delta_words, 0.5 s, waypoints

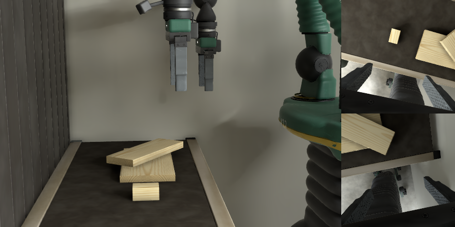R 105 199 1672, 0 100 0, -8 0 100, 110. L 16 144 1255, 0 100 0, -8 0 100, 110. Camera 1554, 0 17 99, 100 1 0

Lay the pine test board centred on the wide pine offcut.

R left 27 down 7 near 19 ccw 7
